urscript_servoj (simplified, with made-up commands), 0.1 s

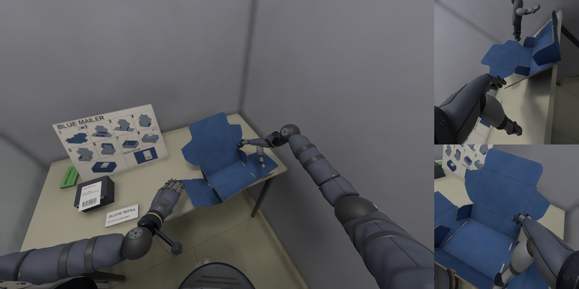R joints 44 25 -38 67 73 -70 -14, 598 -123 116, -32 27 -91, 76 64 -8, 96, tips 15 -37 106, 22 130 107, 4 130 108, -13 131 105, -30 125 84. L joints 8 59 -67 133 -38 -61 67, 389 188 105, 50 14 -86, -82 40 -41, 96, tips 15 12 123, 21 -105 124, 4 -106 125, -12 -107 122, -28 -104 102. Torso joints 772. Base. Camera 130 4 703, 69 4 -73, 5 -100 0
right: servoj([0.7688, 0.4289, -0.6617, 1.1779, 1.2685, -1.2259, -0.2462])
right: rq_move(0)
right: set_thumb([0.015, -0.037, 0.106])
right: set_index([0.022, 0.130, 0.107])
right: set_middle([0.004, 0.130, 0.108])
right: set_ring([-0.013, 0.131, 0.105])
right: set_little([-0.030, 0.125, 0.084])
left: servoj([0.1421, 1.0250, -1.1654, 2.3143, -0.6618, -1.0658, 1.1773])
left: rq_move(0)
left: set_thumb([0.015, 0.012, 0.123])
left: set_index([0.021, -0.105, 0.124])
left: set_middle([0.004, -0.106, 0.125])
left: set_ring([-0.012, -0.107, 0.122])
left: set_little([-0.028, -0.104, 0.102])
set_torso([0.772])
set_base([0.000, 0.000, 0.0000])

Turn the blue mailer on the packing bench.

right: servoj([0.7484, 0.4357, -0.6293, 1.1717, 1.2568, -1.2005, -0.1055])
right: set_ring([-0.013, 0.130, 0.105])
right: set_little([-0.030, 0.125, 0.083])
left: set_little([-0.028, -0.104, 0.103])
